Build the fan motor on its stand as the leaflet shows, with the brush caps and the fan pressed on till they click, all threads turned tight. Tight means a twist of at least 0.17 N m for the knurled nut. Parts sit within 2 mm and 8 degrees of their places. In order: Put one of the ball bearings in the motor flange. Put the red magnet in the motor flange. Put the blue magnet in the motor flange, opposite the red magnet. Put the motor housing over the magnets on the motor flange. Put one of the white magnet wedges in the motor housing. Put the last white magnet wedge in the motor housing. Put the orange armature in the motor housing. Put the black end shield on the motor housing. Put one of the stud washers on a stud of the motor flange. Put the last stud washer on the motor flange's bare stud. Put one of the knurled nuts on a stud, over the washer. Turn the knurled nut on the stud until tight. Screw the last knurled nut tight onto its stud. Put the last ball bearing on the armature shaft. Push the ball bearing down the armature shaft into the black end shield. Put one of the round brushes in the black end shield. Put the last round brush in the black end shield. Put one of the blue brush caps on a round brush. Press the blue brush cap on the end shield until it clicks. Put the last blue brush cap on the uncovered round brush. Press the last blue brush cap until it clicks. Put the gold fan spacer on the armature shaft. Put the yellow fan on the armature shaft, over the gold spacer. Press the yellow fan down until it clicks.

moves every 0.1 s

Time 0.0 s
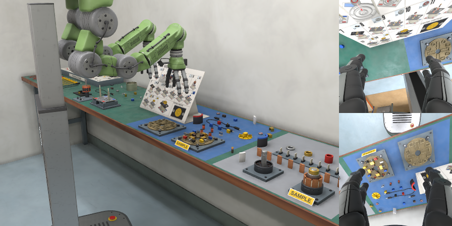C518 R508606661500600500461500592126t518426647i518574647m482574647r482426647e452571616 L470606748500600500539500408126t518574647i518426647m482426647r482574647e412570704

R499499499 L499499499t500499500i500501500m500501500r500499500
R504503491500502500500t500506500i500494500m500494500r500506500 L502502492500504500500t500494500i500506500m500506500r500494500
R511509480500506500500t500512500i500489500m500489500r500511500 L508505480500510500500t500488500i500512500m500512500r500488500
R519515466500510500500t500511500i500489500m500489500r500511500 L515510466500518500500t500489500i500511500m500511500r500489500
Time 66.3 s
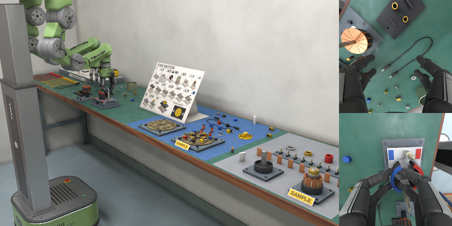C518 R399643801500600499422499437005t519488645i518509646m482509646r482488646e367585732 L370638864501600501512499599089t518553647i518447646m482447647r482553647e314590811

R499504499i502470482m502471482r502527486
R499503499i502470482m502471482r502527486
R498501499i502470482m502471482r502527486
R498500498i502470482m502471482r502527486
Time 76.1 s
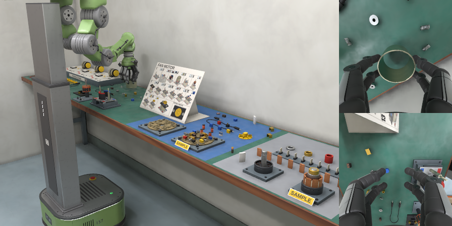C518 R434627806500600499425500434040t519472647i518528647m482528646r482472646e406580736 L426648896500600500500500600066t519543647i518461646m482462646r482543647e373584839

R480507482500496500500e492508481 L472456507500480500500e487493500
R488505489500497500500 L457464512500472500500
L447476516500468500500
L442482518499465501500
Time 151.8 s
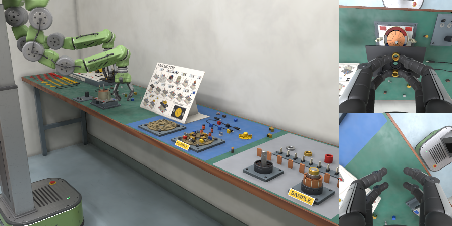C518 R433638740499600500400499498034t519475647i518525647m482525647r482475647e360587719 L404622804500600502436499577008t519513645i518488645m482488645r482513646e327563795

hold
hold
hold
L493499495
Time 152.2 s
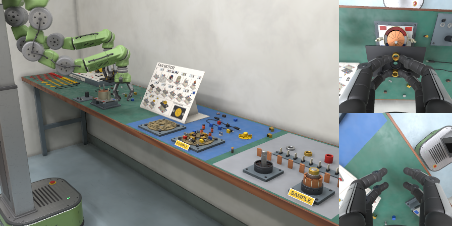C518 R433638740499600500400499498034t519475647i518525647m482525647r482475647e360587719 L403622805500600501436499577008t519513645i518488645m482488645r482513646e327563795

L485500489
L478501484
L476502483
L482506487
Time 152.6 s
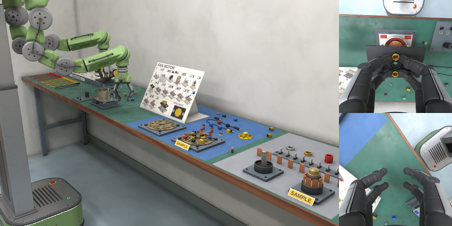C518 R433638740499600500400499498034t519475647i518525647m482525647r482475647e360587719 L396622799501600502436499577008t519513645i518488645m482488645r482513646e319565792

L491511493
L497512498
L499512500
L499511501
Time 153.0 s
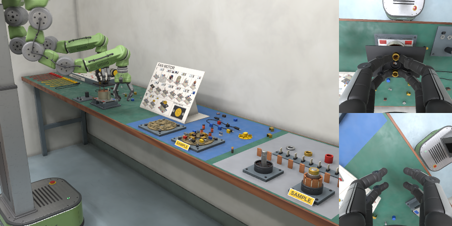C518 R433638740499600500400499498034t519475647i518525647m482525647r482475647e360587719 L394626797500600501436499577008t519513645i518488645m482488645r482513646e317568791

L498509500
L497506500
L498503500
L499501500
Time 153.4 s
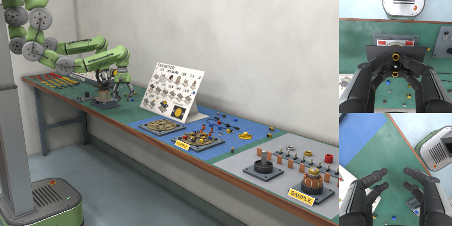C518 R433638740499600500400499498034t519475647i518525647m482525647r482475647e360587719 L394630797500600501436499577008t519513645i518488645m482488645r482513646e317569791

L499501500
L499501500
hold
hold
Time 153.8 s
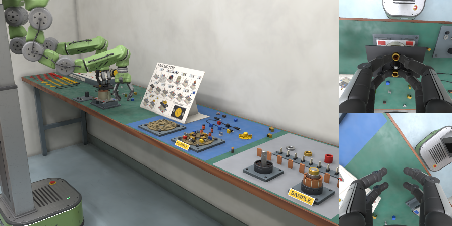C518 R433638740499600500400499498034t519475647i518525647m482525647r482475647e360587719 L394631797500600501436499577008t519513645i518488645m482488645r482513646e317570791

hold
hold
hold
L498499501
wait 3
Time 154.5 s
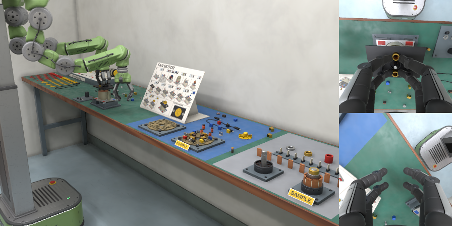C518 R433638740499600500400499498034t519475647i518525647m482525647r482475647e360587719 L394631797500600501436499577008t519513645i518488645m482488645r482513646e317570791

L498505500
L498511500
L498514500
L499511500
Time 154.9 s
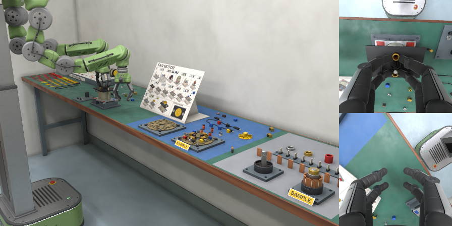C518 R433638740499600500400499498034t519475647i518525647m482525647r482475647e360587719 L394636797500600501436499577008t519513645i518488645m482488645r482512646e317571791

L499506500
L498501500
hold
hold
L499501500t500490496i499515494m499515494r499485493
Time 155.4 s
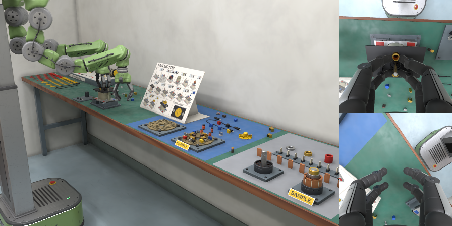C518 R433638740499600500400499498034t519475647i518525647m482525647r482475647e360587719 L394636797500600501436499577008t518513645i518488645m482488645r482513646e317572791

Lt500497499i500505498m500505498r500495498
Lt500501500i500499500m500499500r500501500
Lt500501500i500499500m500499500r500501500
Lt500502500i500498500m500499500r500501500
L498501500i500499500m500499500r500501500
hold
Li500499500
hold
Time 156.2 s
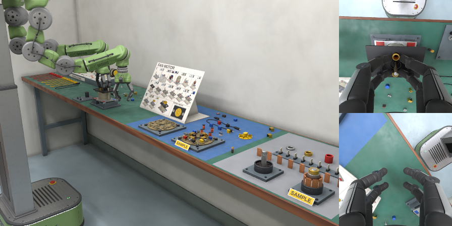C518 R433638740499600500400499498034t519475647i518525647m482525647r482475647e360587719 L394636797500600501436499577013t518515646i518486645m482485646r482515646e317572791

hold
L498492500m500499500
L498482500
L499472500
L499469500t500501500i500499500m500499500r500502500
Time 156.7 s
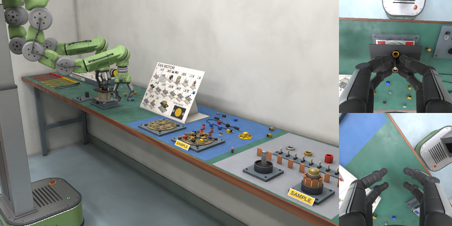C518 R433638740499600500400499498034t519475647i518525647m482525647r482475647e360587719 L394630797500600501436499577014t518515646i518485645m482484646r482515646e316569791

L499472500i500498501m500499501
L499480500t500502501i500498501m500498501r500502501
L499489501i500498501
hold
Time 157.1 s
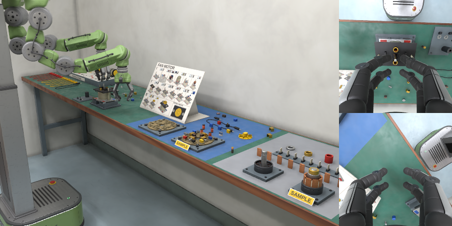C518 R433638740499600500400499498034t519475647i518525647m482525647r482475647e360587719 L394622797500600501436499577018t518517646i518483646m482483646r482517647e317565791

hold
L498500500
Lm500499500r500501500
Lt500508503i500492503m500492503r500508503
Lt500526505i500473505m500474505r500526505
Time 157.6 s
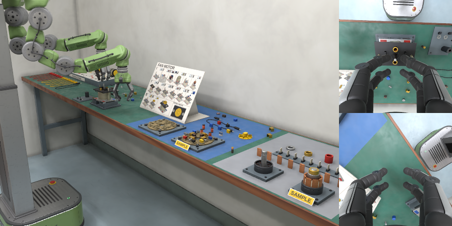C518 R433638740499600500400499498034t519475647i518525647m482525647r482475647e360587719 L394622797500600501436499577022t518520648i518481647m482481647r482520648e317565792

Lt500540503i500456502m500456502r500544502
Lt500543497i500454497m500454497r500546497
Lt500531495i500468495m500468495r500532495
hold
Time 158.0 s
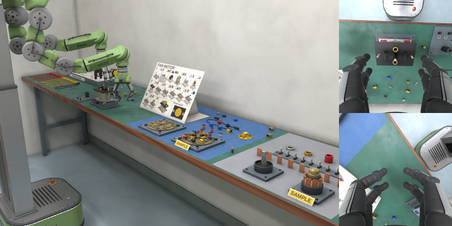C518 R433638740499600500400499498034t519475647i518525647m482525647r482475647e360587719 L394622797500600501436499577120t518568648i518432648m482432648r482568649e317565791

hold
Lr500502499
hold
L497499501500498500500t500494500i500502500m500502500r500498500
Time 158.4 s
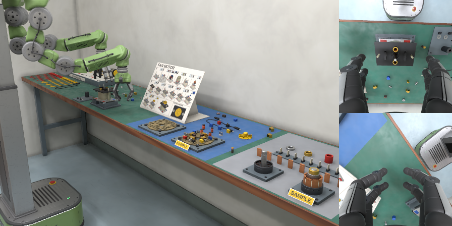C518 R433638740499600500400499498034t519475647i518525647m482525647r482475647e360587719 L394622797500600501436499577126t518574647i518426647m482427647r482574647e317565791

L488499507500490500500t500489500i500508500m500508500r500492500
L478500514500481500500t500489500i500511500m500511500r500489500
L470501520500475500500t500491499i500511499m500510499r500490499
L467501523499471500500t500494499i500510499m500510499r500490499
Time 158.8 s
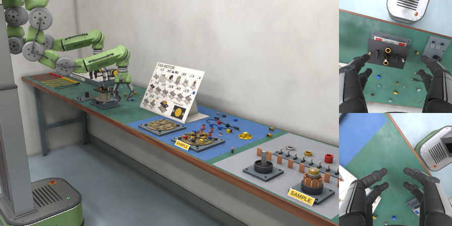C518 R433638740499600500400499498034t519475647i518525647m482525647r482475647e360587719 L387622802500600501420499560107t518561647i518438647m482438647r482562647e310565793

L465501524499467500500t500495500i500511500m500511500r500489500
L465502524499464500500t500495500i500512500m500512500r500488500
L466505524499462500500t500494500i500512499m500512499r500488500
L466507524500461501500t500493500i500512495m500512495r500489496
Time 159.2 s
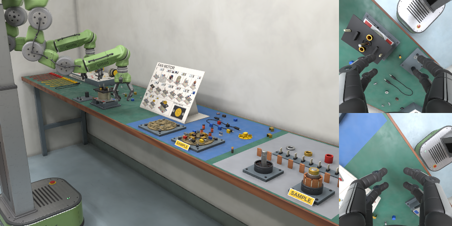C518 R433638740499600500400499498034t519475647i518525647m482525647r482475647e360587719 L372623812501600500401501513086t518554647i518452646m482452646r482549647e297569794

L467510523500460501500t500492500i500512489m500512489r500488490
L467512522500459501500t500492500i500513486m500513486r500487485
L468515521500460500500t500491495i500511489m500511489r500489488
L469518521501461500500t500491491i500510494m500511494r500490493
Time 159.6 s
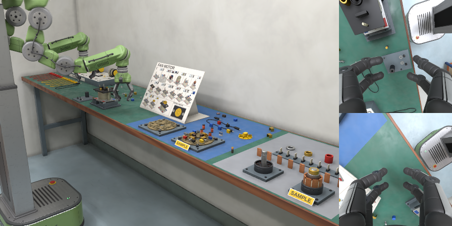C518 R433638740499600500400499498034t519475647i518525647m482525647r482475647e360587719 L359628821501600499411500455058t518543645i518469632m482469632r482532633e287574794

L470521520501462501500t500491488i500509498m500510498r500490498
L472523519500463501500t500489489i500505500m500505500r500495500
L473525518500465500500t500490493i500504500m500504500r500495500
L475525517501468500500t500492496
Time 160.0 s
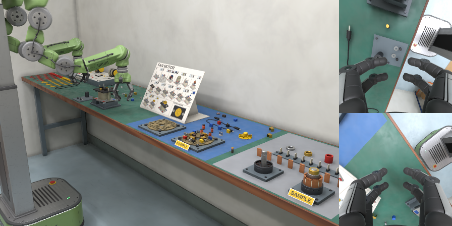C518 R433638740499600500400499498034t519475647i518525647m482525647r482475647e360587719 L347638830500600499447500415037t518530632i518477631m482477631r482524631e280576792

L481524512501473500500t500492499
L488522507500477500500t500500499i500503499m500503499r500497499
L494513503500486500500t500499498i500508497m500507497r500493497
L498504501t500499500i500501500m500500499r500499500
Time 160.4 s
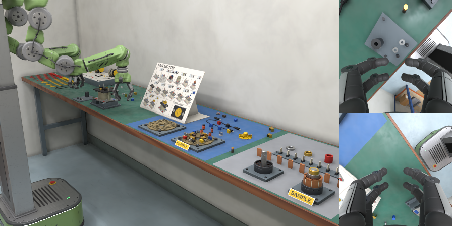C518 R433638740499600500400499498034t519475647i518525647m482525647r482475647e360587719 L342646833500600499477499403028t518525630i518481630m482481630r482519630e278578791

L499500500501500500500t500495500i500504499m500504499r500496499
Lt500497501i500496502m500496502r500504502
hold
Lr500504501
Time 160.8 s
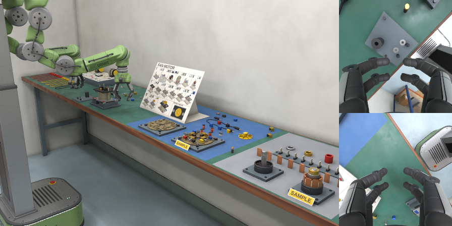C518 R433638740499600500400499498034t519475647i518525647m482525647r482475647e360587719 L342647833500600500477500403025t518521630i518480630m482480630r482520630e277578791

hold
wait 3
L500499499
hold
hold
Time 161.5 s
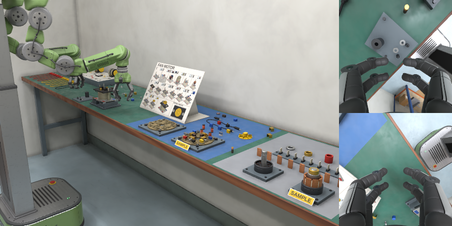C518 R433638740499600500400499498034t519475647i518525647m482525647r482475647e360587719 L342646833500600500477500403026t518521630i518479631m482479631r482522631e277578791

hold
L499505500
L499511500
Re500499500 L499512500e500511500
Re500498500 L499511499e500512500
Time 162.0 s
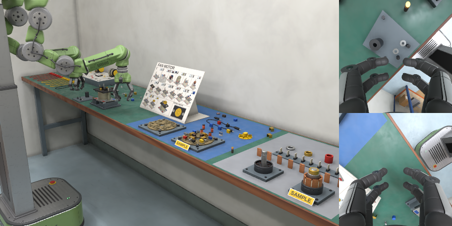C518 R433638740499600500400499498034t519475647i518525647m482525647r482475647e360587719 L342649833500600500477500403026t518521630i518479631m482479631r482522631e278580791

L499514499
L499519499
L499523500
L499523500
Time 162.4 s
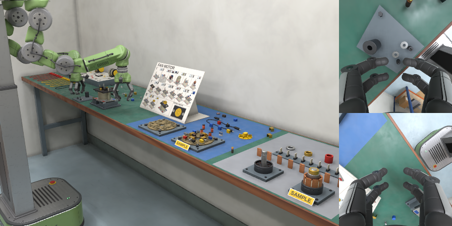C518 R433638740499600500400499498034t519475647i518525647m482525647r482475647e360586719 L342658833500600500477500403026t518521630i518479631m482479631r482522631e278584791

L499519500
L499515500
L500508500
hold
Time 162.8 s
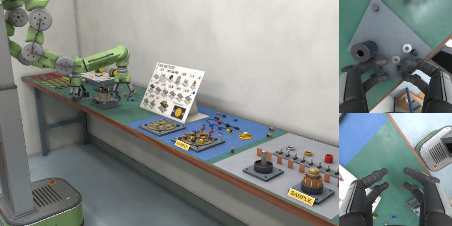C518 R433638740499600500400499498034t519475647i518525647m482525647r482475647e360586719 L342664833500600500477500403026t518521630i518479631m482479631r482522631e279586792

hold
hold
L499500499
hold
L499501500
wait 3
Lt500494500i500506500m500506500r500494500
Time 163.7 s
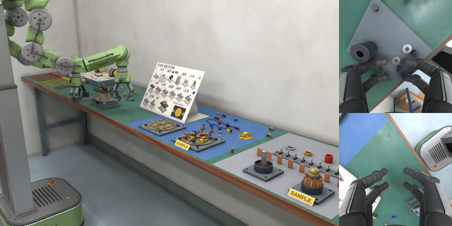C518 R433638740499600500400499498034t519475647i518525647m482525647r482475647e360586719 L342664833500600500477500403026t518521630i518479631m482479631r482522631e279586792

Li500510500m500511500r500489500
Lt500495500i500505500m500505500r500493500
Lt500497500i500505500m500505500r500495500
Li500503500m500503500r500497500
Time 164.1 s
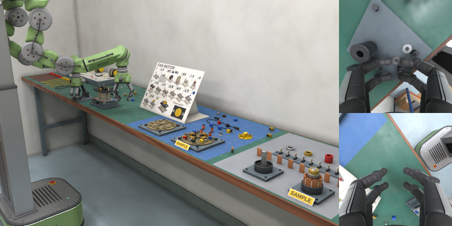C518 R433638740499600500400499498034t519475647i518525647m482525647r482475647e360586719 L342664833500600500477500403013t518515631i518486631m482486631r482513631e279586792

Lt500502500i500501500m500501500r500499500
Lt500500499i500504498m500503498r500497498
Lt500499498i500505497m500504497r500496497
Lt500496498i500506497m500505497r500494497
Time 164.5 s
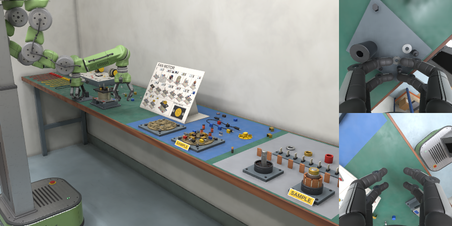C518 R433638740499600500400499498034t519475647i518525647m482525647r482475647e360586719 L342665833500600500477500403012t518516630i518487630m482489630r482511630e279586792

L499500500m500504499r500496499
L499501499t500496499
hold
hold
L499501500
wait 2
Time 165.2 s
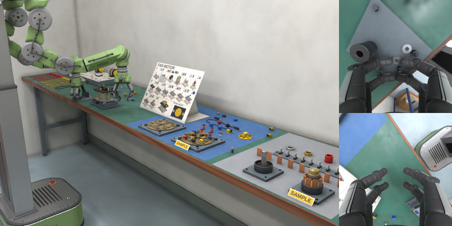C518 R433638740499600500400499498034t519475647i518525647m482525647r482475647e360586719 L342665833500600500477500403012t518515630i518487630m482493629r482507628e279586792

L499496500
L499493500
L499490500
L499490499
